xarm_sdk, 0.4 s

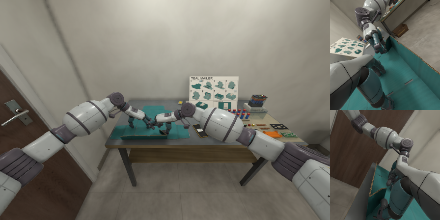R 757 45 39, 6 34 -94, 15 93 34, 28, tips 24 24 133, 25 92 135, 8 54 93. L 820 175 23, 14 -1 -99, -3 100 -1, 88, tips 21 -4 153, 30 -112 155, 6 -112 154. Base. Head 0 34. Camera 237 -1 559, 83 0 -56, 0 -100 0
right.set_servo_cartesian([757.4, 45.1, 38.9, 159.9, 0.3, 170.9])
right.set_gripper_position(202)
right.move_thumb(24.1, 24.4, 133.3)
right.move_index(24.6, 91.8, 135.0)
right.move_middle(8.4, 54.3, 92.6)
left.set_servo_cartesian([820.5, 175.5, 23.2, -179.2, 8.1, -177.9])
left.set_gripper_position(627)
left.move_thumb(21.5, -3.7, 153.1)
left.move_index(29.9, -111.6, 154.6)
left.move_middle(5.9, -112.2, 154.4)
base.move(0.0, 0.0, 0.0)
head.move(-0.1, 34.4)

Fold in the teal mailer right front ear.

right.set_servo_cartesian([733.1, 73.6, 25.1, 159.9, -0.1, 177.4])
right.set_gripper_position(204)
right.move_thumb(23.5, 24.7, 133.2)
right.move_index(24.4, 92.1, 134.2)
right.move_middle(8.3, 54.3, 92.5)
left.set_servo_cartesian([819.8, 176.8, 10.3, -178.9, 7.8, -177.8])
left.set_gripper_position(519)
left.move_thumb(24.5, -6.9, 154.1)
left.move_index(30.9, -108.8, 155.7)
left.move_middle(5.9, -112.1, 154.5)
head.move(-0.2, 34.5)
